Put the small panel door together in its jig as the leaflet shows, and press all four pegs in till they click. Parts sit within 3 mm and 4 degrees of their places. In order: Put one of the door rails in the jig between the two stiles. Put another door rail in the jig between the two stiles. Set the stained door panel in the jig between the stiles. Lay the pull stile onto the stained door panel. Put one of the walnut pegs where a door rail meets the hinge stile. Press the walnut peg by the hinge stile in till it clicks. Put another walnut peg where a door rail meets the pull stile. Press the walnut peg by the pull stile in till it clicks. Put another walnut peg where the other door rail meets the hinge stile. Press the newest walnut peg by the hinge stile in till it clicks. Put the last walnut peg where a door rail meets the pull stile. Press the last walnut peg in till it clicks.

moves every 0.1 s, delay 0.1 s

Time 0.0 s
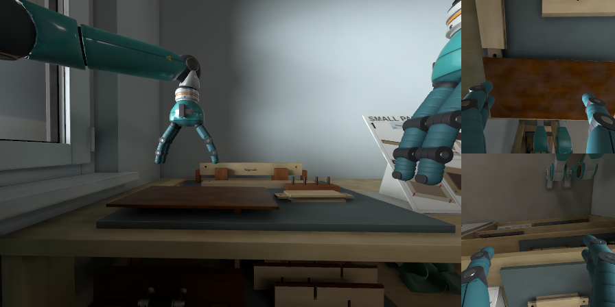C501 R565506289499600501400499505126t500425646i512574647m488574647e612425235 L469506351500600501600500495126t500575645i512426647m488426647e416458299 E503501

hold
R500496500 L500495500
R500488499501500500500e502492497 L500486499501500500500e501493498
R500478499502500500500e501481495 L500475499502500500500e503485495
R500471499e496472493 L500468499e506476492
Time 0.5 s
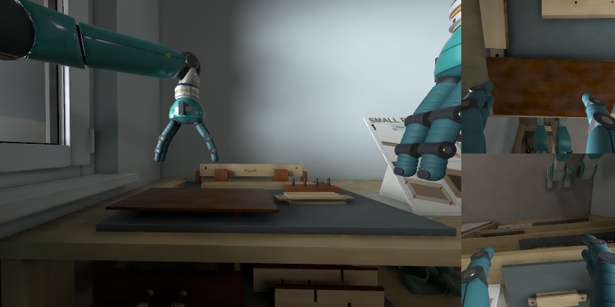C501 R565505288499600502400499505126t500425646i512574647m488574647e613426233 L469504350500600503600500495126t500575645i512426647m488426647e416459297 E503501

R500472499501500500500e494472493 L500471499501500500500e508476491
R500475499e492472493 L500474500e509477490
R500478500e490472494 L500478500e511477489
R500483500499500500500e488474496 L500485500e514480488
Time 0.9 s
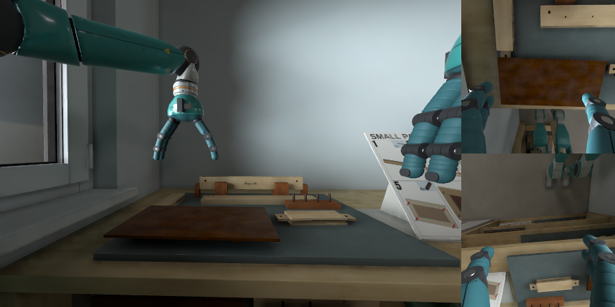C501 R565506286499600503400499505126t500425646i512574647m488574647e609426228 L469504349500600503600500495126t500575645i512426647m488426647e420461292 E503501

R500490501498500500500e486477499 L500493501499500500500e518485487
R500499502498500500500e489486503 L500504502497500500500e519494490
R500505502 L500510502
R501505501499500501500
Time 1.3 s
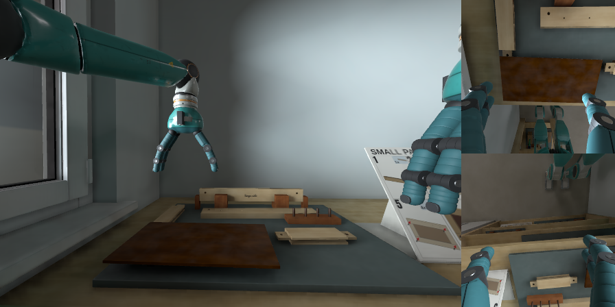C501 R565513286500600501400500505126t500425646i512574647m488574647e605429228 L469513349500600501600500495126t500575645i512426647m488426647e426466288 E503501

hold
R500496499501500500500
hold
hold
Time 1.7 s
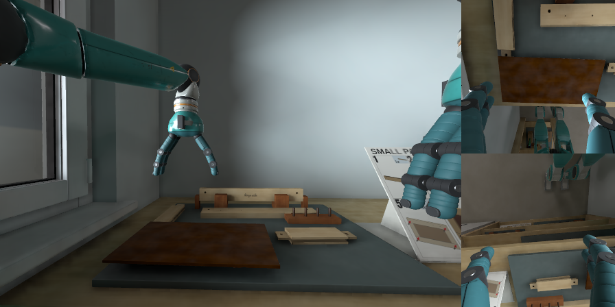C501 R565514286499600501400499505126t500425646i512574647m488574647e605429229 L469513349500600501600500495126t500575645i512426647m488426647e427467288 E503501

R501498501
R502496500500501500500
R504494499501502499500
R506493499502502499500
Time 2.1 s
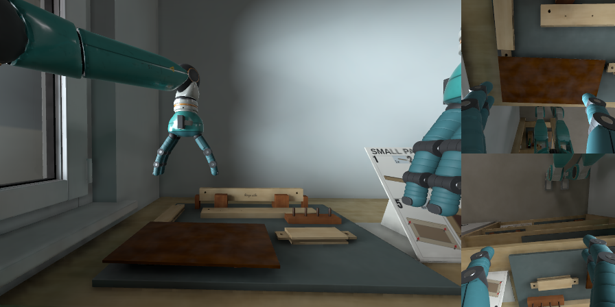C501 R565513286499600501400499506126t500425646i512574647m488574647e605429228 L469513349500600501600500495126t500575645i512426647m488426647e427467288 E503501

R508492499502503499500e502497491
R509491498501503499500e503497490
R510489497501503499500e504498489
R511486497502504499500e506498486
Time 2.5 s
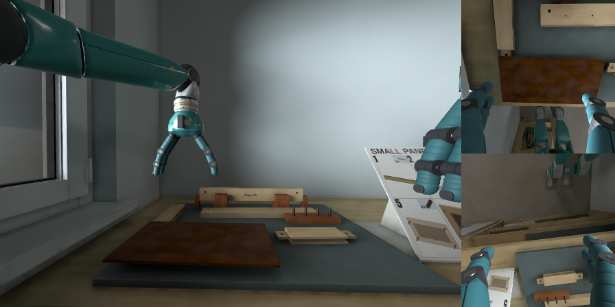C501 R569508286501600504401501511126t500425646i512574647m488574647e607427223 L469513349500600501600500495126t500575645i512426647m488426647e427466288 E503501

R513487496502505499500e506498485
R513486496503505499500e507499483
R514485494503506499500e507500483
R514485493502506499500e509502483
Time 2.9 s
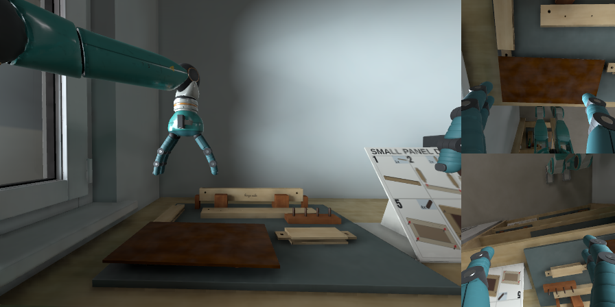C501 R574503284502600507402501518126t500425646i512574647m488574647e610427218 L469513349500600501600500495126t500575645i512426647m488426647e427466288 E503501

R514484493503506500500e509502481
R514486492502506501500e509504482
R514486491502506501500e510506482
R513486491502506501500e512508482
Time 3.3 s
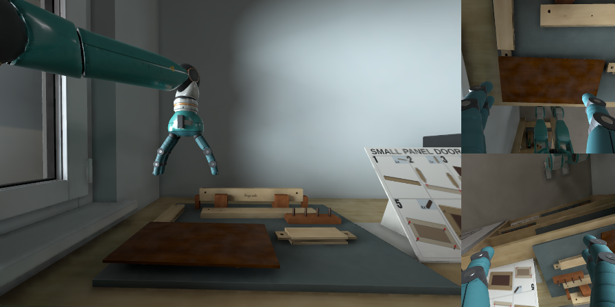C501 R581496281502599510404499527126t500425646i512574647m488574647e614428210 L469513349500600501600500495126t500575645i512426647m488426647e427467288 E503501

R512486490503506501500e511508482
R511489489502506501500e511510484
R510491489501505502500e512513486
R508491490501505503500e513515488
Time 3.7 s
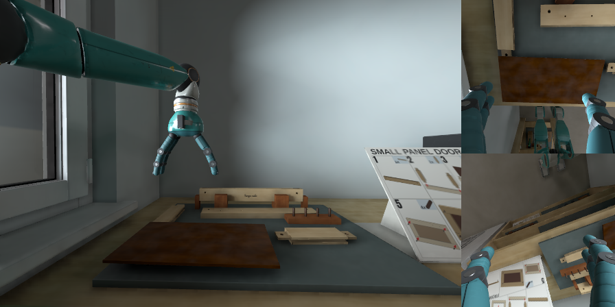C501 R586491276500599514407495536126t500425646i512574647m488574647e621434202 L469513349500600501600500495126t500575645i512426647m488426647e427467288 E503501

R506491490501504503500e512514489
R505493489501503503500e511515492
R504496490500503503500e512517495
R501496492500502502500e512518499
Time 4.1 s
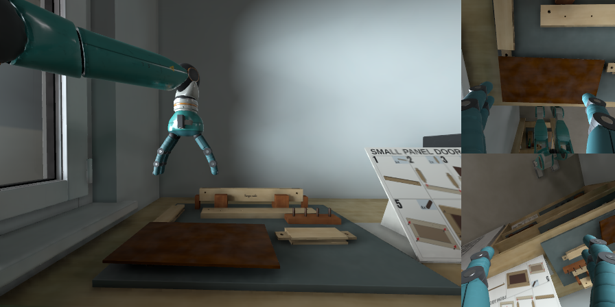C501 R588488272496599516409490540126t500425646i512574647m488574647e625440198 L469513349500600501600500495126t500575645i512426647m488426647e427467288 E503501

R499496493500501502500e510517502
R498498493499500502500e510518505
R496497494499499502500e509517508
R494497495499498501500e508516511
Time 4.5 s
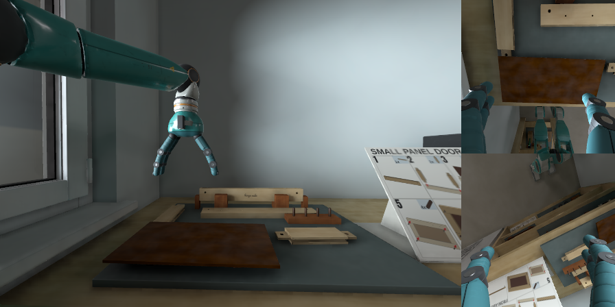C501 R587486269493599515410487541126t500425646i512574647m488574647e631450200 L469513349500600501600500495126t500575645i512426647m488426647e427467288 E503501

R493497496499497500500
R492497497499497499500e507514516
R491496498500497498500e503508516
R489494498500496497500e502506519
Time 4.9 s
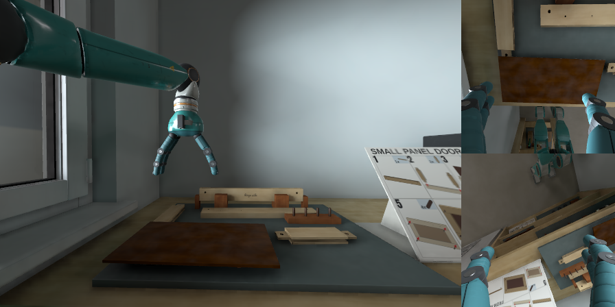C501 R585485267493599514408488538126t500425646i512574647m488574647e633455205 L469513349500600501600500495126t500575645i512426647m488426647e427467288 E503501

R489494498499495496500e500504523
R490490504500496497500e499504526
R489484523501499504500e496505536
R488480540501503510500e492506544
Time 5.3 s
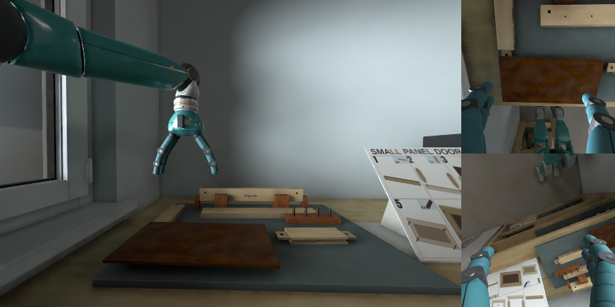C501 R579480271494599514406489532126t500425646i512574647m488574647e632457219 L469513349500600501600500495126t500575645i512426647m488426647e427467288 E503501

R483493540498510508500e490506544
R478514529495517502500e488505540
R474526519494521499500
R473527514495521497500
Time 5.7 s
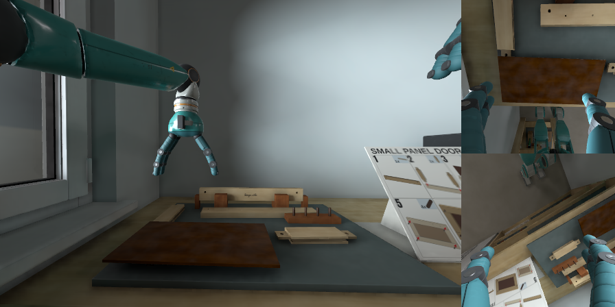C501 R570483284491599510416487553126t500425646i512574647m488574647e627460237 L469513349500600501600500495126t500575645i512426647m488426647e427466288 E503501

R474527511496519496500
R475526510498518496500
R475524508499518496500e484501524
R476523506499517495500e483500523
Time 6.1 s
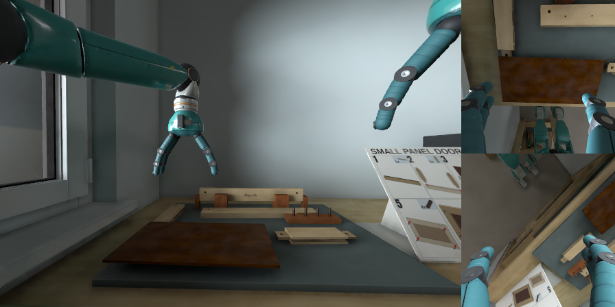C501 R559495288499600506434495575126t500425646i512574647m488574647e620462249 L469513349500600501600500495126t500575645i512426647m488426647e427467288 E503501

R477522504500516495500e483501522
R479521503501514496500e483502521
R480519502501513496500e483502519
R481517501502512496500e483501517
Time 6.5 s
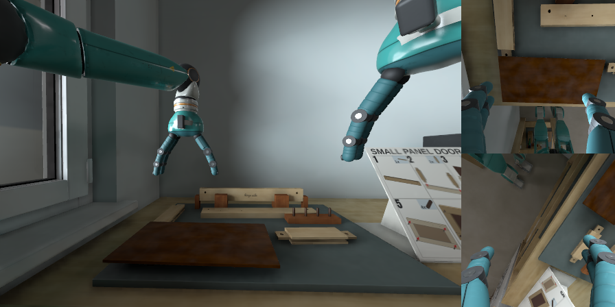C501 R550504290508600505452500588126t500425646i512574647m488574647e612462259 L469513349500600501600500495126t500575645i512426647m488426647e427467288 E503501

R483515500503511496500e484500515
R485515500502510496500e485501514
R487513500502509497500
R488510499503508497500
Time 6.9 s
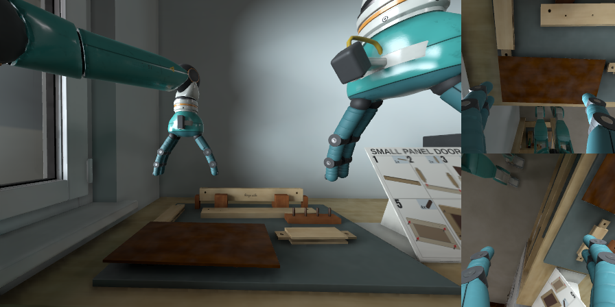C501 R543510290515599507466499594126t500425646i512574647m488574647e605463265 L469513349500600501600500495126t500575645i512426647m488426647e427466288 E503501

R490511499503506498500
R492508499502505498500
R493507499502505498500e492498505
R495506499502504499500e494497504
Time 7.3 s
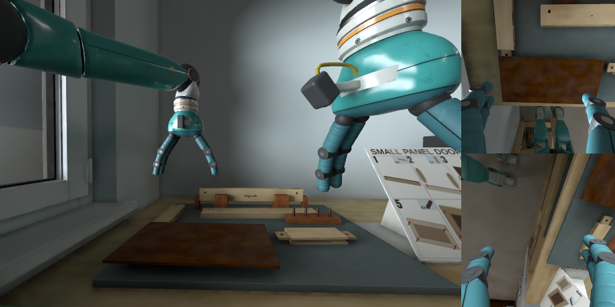C501 R540514289519598508474497596126t500425646i512574647m488574647e602464268 L469513349500600501600500495126t500575645i512426647m488426647e427467288 E503501

R496504499501502499500
R498503499500501499500
R498499500501501500500
R499500500
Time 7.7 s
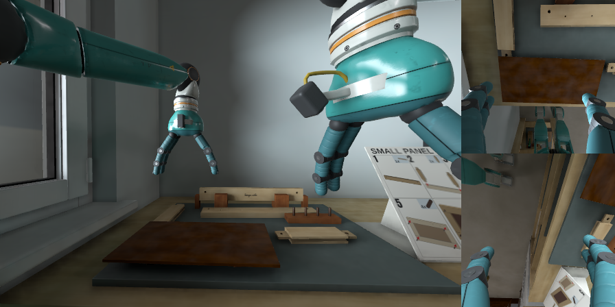C501 R538515289521597510477495597126t500425646i512574647m488574647e599463269 L469513349500600501600500495126t500575645i512426647m488426647e427466288 E503501

hold
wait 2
B501499499
B505495497
B510489493
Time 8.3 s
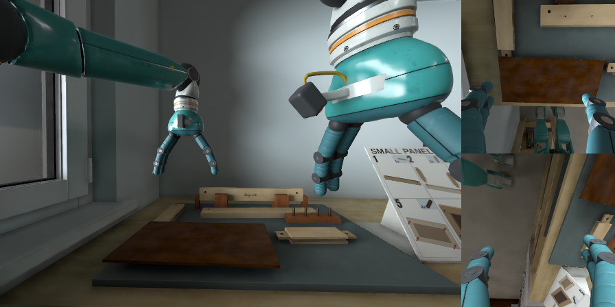C501 R538515289521597510477495597126t500425646i512574647m488574647e600463269 L469513349500600501600500495126t500575645i512426647m488426647e427466288 E503501

B515483490
R503501502 B520478487
B524474484
B527470481
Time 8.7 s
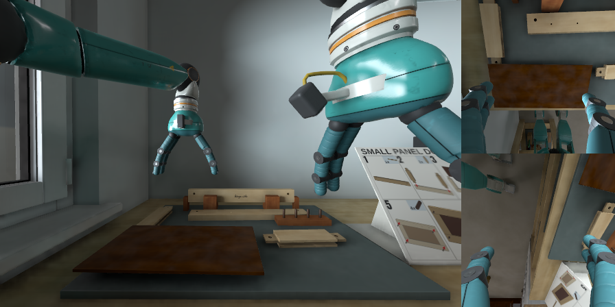C501 R538515289521597510477495597126t500425646i512574647m488574647e602463270 L469513349500600501600500495126t500575645i512426647m488426647e429467290 E503501

B530467479
B532464478
B533463478
B533463478
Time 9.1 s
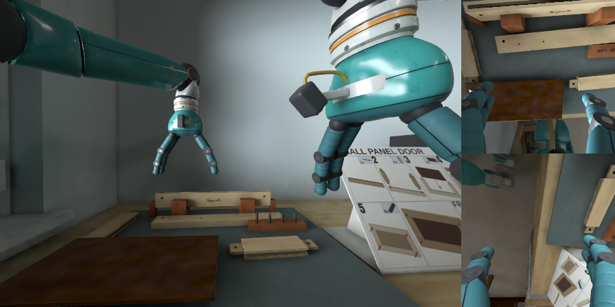C501 R538515289521597510477495597126t500425646i512574647m488574647e602463270 L469513349500600501600500495126t500575645i512426647m488426647e430466290 E503501

B532464478
B531466479
B529469480
B525472482
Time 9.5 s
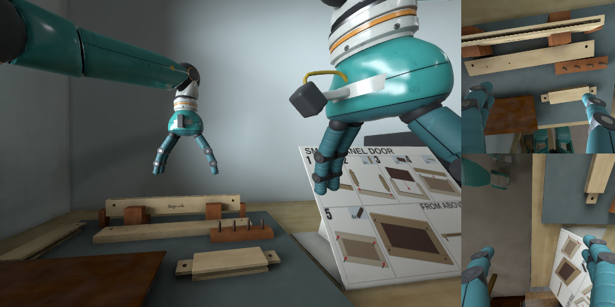C501 R538515289520597510477495597126t500425646i512574647m488574647e600463269 L469513349500600501600500495126t500575645i512426647m488426647e427466288 E503501

B521476485
B517481488
B513486491
B508492495
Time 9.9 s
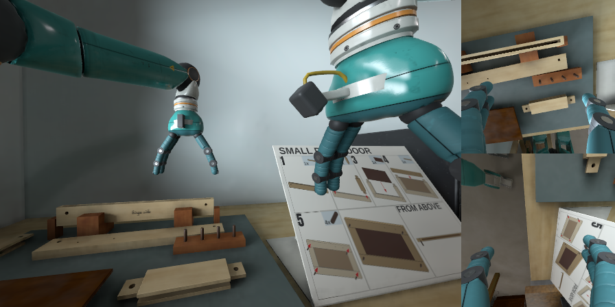C501 R538515289520597510477495597126t500425646i512574647m488574647e600463269 L469513349500600501600500495126t500575645i512426647m488426647e427466288 E503501

hold
hold
hold
hold
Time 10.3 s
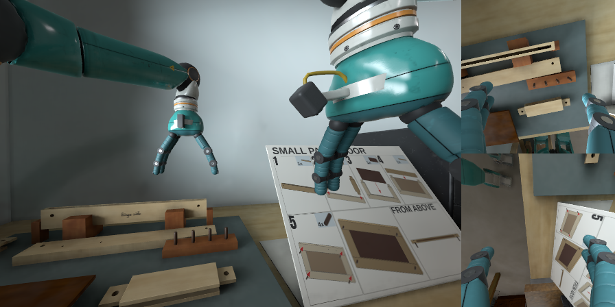C501 R538515289520597510477495597126t500425646i512574647m488574647e600463269 L469513349500600501600500495126t500575645i512426647m488426647e427466288 E503501

hold
hold
hold
hold
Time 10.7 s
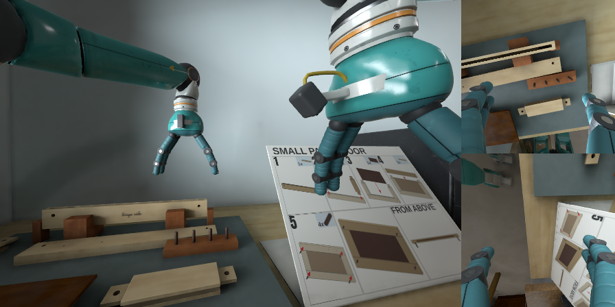C501 R538515289520597510477495597126t500425646i512574647m488574647e600463269 L469513349500600501600500495126t500575645i512426647m488426647e427466288 E503501

L500500500 E504501
E524507
E555516
E586525
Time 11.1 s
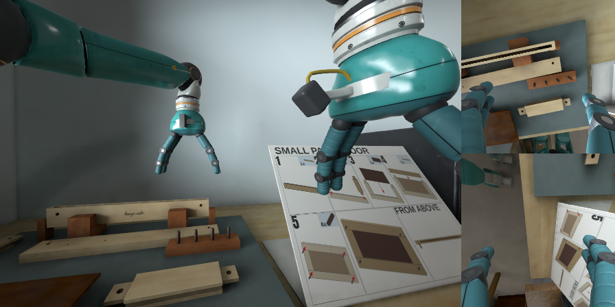C502 R541515287521597509482495598126t500425646i512574647m488574647e602462264 L475513350500600501599500490126t500575645i512426647m488426647e430466291 E506502

E604530
E603529
E581523
hold
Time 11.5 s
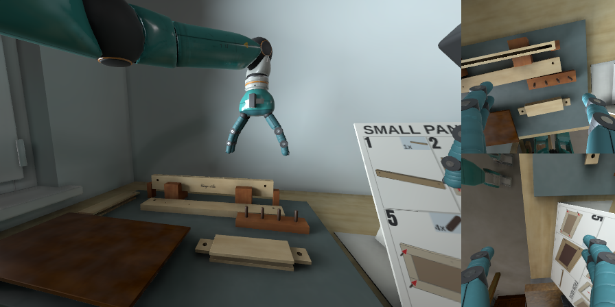C509 R563512264523597499523495597126t500425646i512574647m488574647e608459218 L528510348501600501587500450126t500575645i512426647m488426647e462463313 E530508

hold
hold
hold
hold
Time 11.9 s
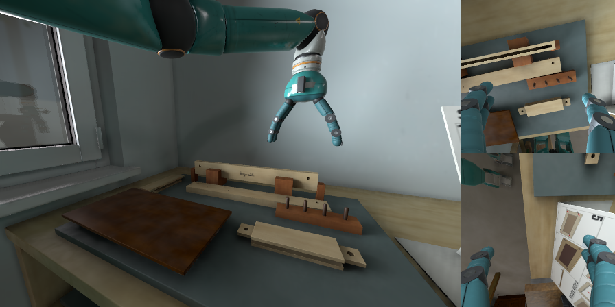C511 R567511256522597497534495594126t500425646i512574647m488574647e607459206 L541509344501600500581500441126t500575645i512426647m488426647e473462316 E537510

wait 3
L501501499499499499500
L502503497497498498500
L504506495495496496500
L507508492492493494500
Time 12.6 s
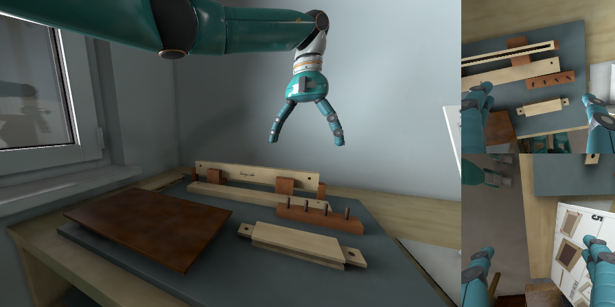C511 R567511256522597497535495594126t500425646i512574647m488574647e607459206 L542510343503600498582496443126t500575645i512426647m488426647e472464317 E537510

L508509490490491492500
L510510488487489490500
L511509486484486489500
L513507486481484488500
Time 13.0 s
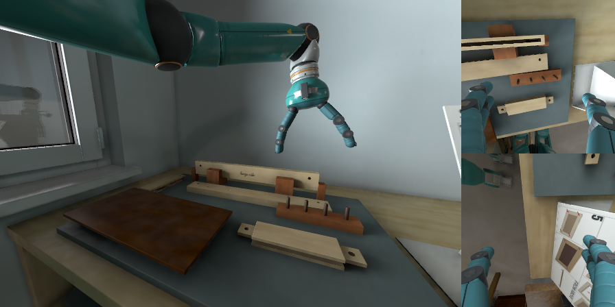C511 R567511256522597497535495594126t500425646i512574647m488574647e607459206 L547514338517597482587477458126t500575645i512426647m488426647e468470319 E537510

L513503487478481487500
L513499488475479487500
L512494491471477488500
L509488495468474488500
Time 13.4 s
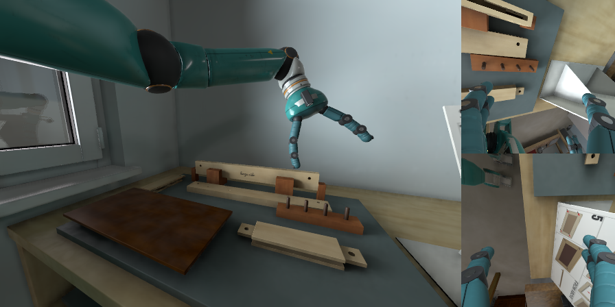C511 R567511256522597497535495594126t500425646i512574647m488574647e607458206 L553514332543581461587452497126t500575645i512426647m488426647e461480322 E537510

L506482502464473488500
L501476510460472488500
L496471520457472489500e470533500
L488467530453472489500e468533498
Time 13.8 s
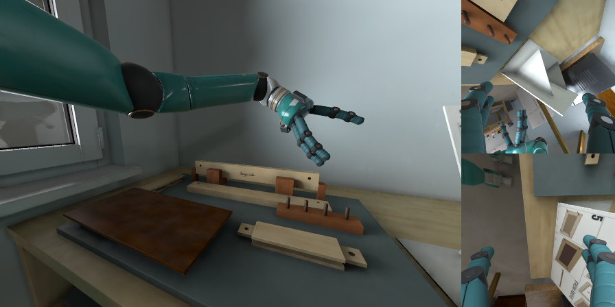C511 R567511256522597497535495594126t500425646i512574647m488574647e607459206 L556504334574544450567453558126t500575645i512426647m488426647e449492323 E537510

L478465540450473489500e464531496
L467464550446474488500e461529494
L457466556444476487500e461528491
L450467559443480486500e462526489
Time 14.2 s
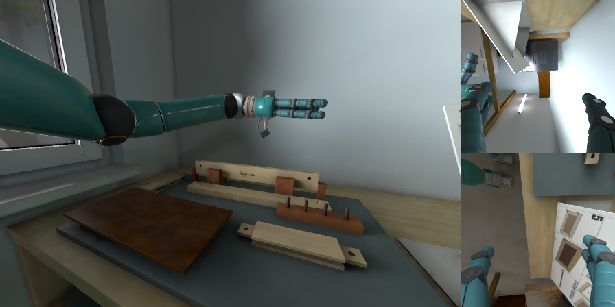C511 R567511256522597497535495594126t500425646i512574647m488574647e607458206 L547490350594502465535498594126t500575645i512426647m488426647e437501322 E537510

L445470558444484484500e465522488
L445477554444488482500e468520487
L448478546446492481500e472516487
L452485539447496480500
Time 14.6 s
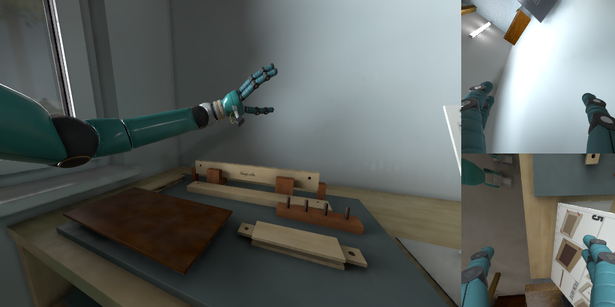C511 R567511256522597497535495594126t500425646i512574647m488574647e607458205 L521475378592463510523573564126t500575645i512426647m488426647e418512315 E537510

L458489533448499478500
L464493527449501477500
L469498521451503476500e487512488
L473503515452505475500e489513488
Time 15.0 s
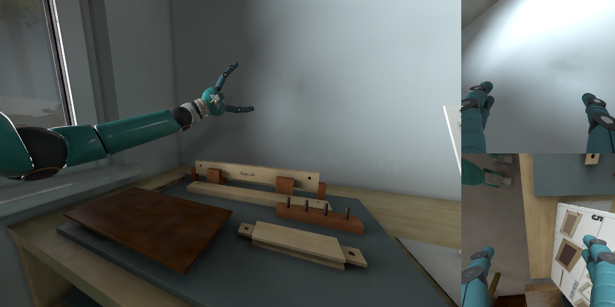C511 R567511256522597497535495594126t500425646i512574647m488574647e607458206 L505470391580455540546588507126t500575645i512426647m488426647e411514312 E537510

L477508511453506475500e489511490
L481514507453506475500
L482517503454506475500
L482522499453505476500e485504489
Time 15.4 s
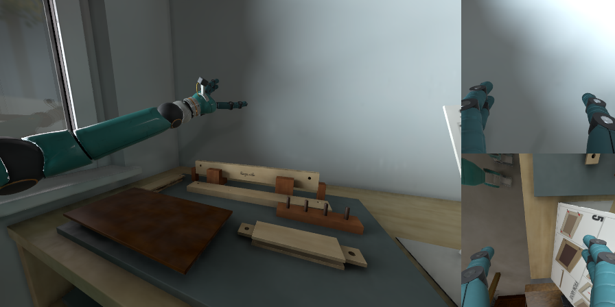C511 R567511256522597497535495594126t500425646i512574647m488574647e607458206 L493475396568467566573540445126t500575645i512426647m488426647e404519306 E537510

L479530495452504478500e480500488
L477536490455502483500e475496487
L475539488461501491500e471491487
L474535488470500500500e471485488
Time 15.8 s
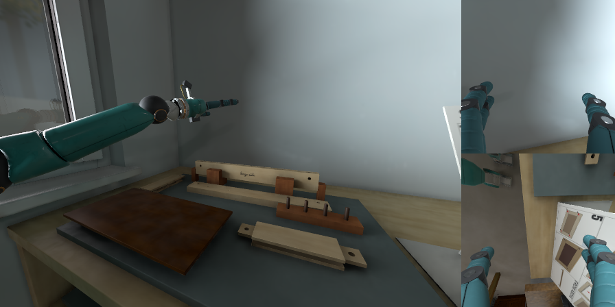C511 R567511256522597497535495594126t500425646i512574647m488574647e607459206 L484490394565497576573474437126t500575645i512426647m488426647e394518300 E537510

L473530489479501506500e471480489
L474525490486502510500e472476490
L475523491491503513500e475475491
L477516493495504513500e479473493
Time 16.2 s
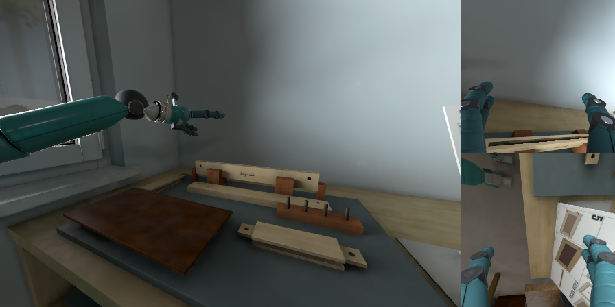C511 R567511256522597497535495594126t500425646i512574647m488574647e607459206 L472503389565525572575463445126t500575645i512426647m488426647e382509296 E537510

L479513494497505513500e483474494
L482510494498505512500e486474495
L485507494499505511500e488474496
L487506495499505510500e491477497
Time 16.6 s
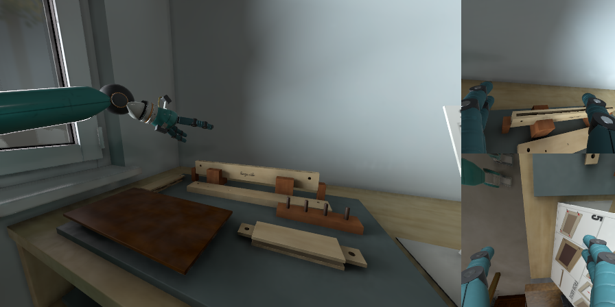C511 R567511256523597497535495594126t500425646i512574647m488574647e607458205 L464508386564538567577473442126t500575645i512426647m488426647e377501293 E537510

L489505496499505509500e494481498
L492502497500504507500e495483498
L494503497500503506500e496487498
L496502497500503504500e498491499
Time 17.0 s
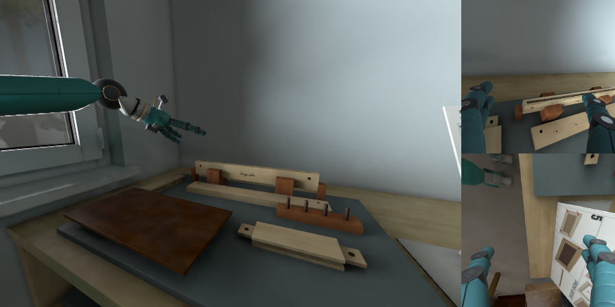C511 R567511256522597497535495594126t500425646i512574647m488574647e607459206 L459511384562548562575484436126t500575645i512426647m488426647e373491292 E537510

L497500498500502503500e498492499
L498501499500501502500e499493500
Le500499500
hold
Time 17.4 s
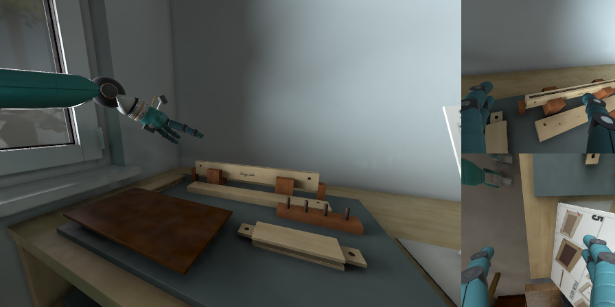C511 R567511256522597497535495594126t500425646i512574647m488574647e607459206 L458511383562551560574487434126t500575645i512426647m488426647e373488292 E537510

hold
hold
Rt500503500i500497500m500497500 L497502499497499503500t500497500i500503500m500503500
Rt500512500i500489500m500489500 L494505498493499505500t500488500i500512500m500512500
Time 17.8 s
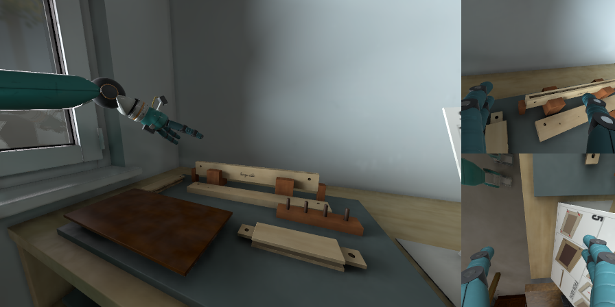C511 R567512256522597497535495594126t500425646i512574647m488574647e607459205 L458512383562551560574487434126t500575645i512426647m488426647e373488292 E537510

Ri500488500m500488500 L491509497490498508500t500488500i500512500m500512500
Rt500510499i500489499m500489499 L489511497487497510500t500490500i500511500m500511500
Rt500507499i500490499m500490499 L489511497486497511500t500493500i500511500m500511500
Rt500506500i500489500m500489500 L489512497486497511500t500494500i500511500m500511500e510477510
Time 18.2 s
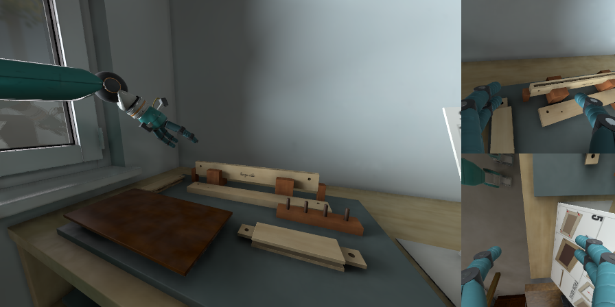C511 R567512256523597497535495594104t500438646i512560647m488560647e607459205 L454516381553567552578486439105t500562646i512440647m488440647e375481295 E537510

Rt500506500i500488500m500488500 L488512496486497512500t500494500i500511500m500511500
Rt500506500i500487500m500487500 L487512496486497512500t500494500i500511500m500511500
Rt500507500i500489500m500489500 L488509497487497511500t500493500i500511500m500511500
Rt500508500i500495500m500495500 L488512497486497511500t500492500i500504500m500504500
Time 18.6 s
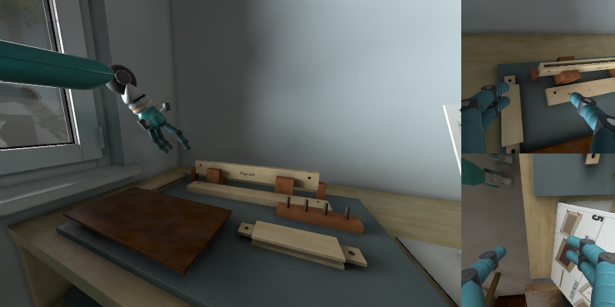C511 R567511256523597497534495594083t500445645i512546646m488546646e607458206 L448521379537584538583488446084t500555646i512453647m488453647e380475300 E537510

Rt500509500i500497500m500497500 L488513497486498511500t500491500i500504500m500504500
Rt500509500 L489513497486498511500t500491500
Rt500503500i500493500m500493500 L489512497486497512500t500500499i500504500m500504500
Ri500499500m500499500 L488512497487497512500t500492499i500512499m500512499
